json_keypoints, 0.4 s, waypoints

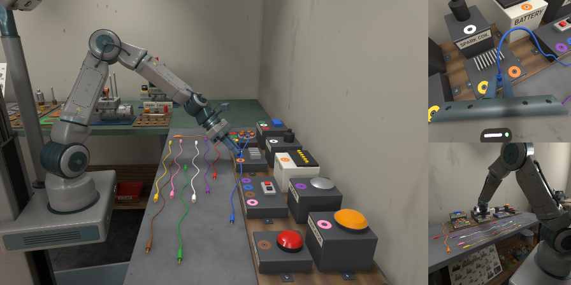R 631 15 66, 60 -38 -70, -54 -84 0, 10. Camera 366 -942 495, 17 91 -37, 98 -19 0
{"arm": {"points": [558.9, 60.9, 149.7, 639.2, 27.4, 65.7, 623.1, 2.1, 65.8]}}

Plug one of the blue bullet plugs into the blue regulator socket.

{"arm": {"points": [558.4, 60.9, 150.4, 643.0, 33.8, 66.6, 618.9, -4.2, 66.7]}}
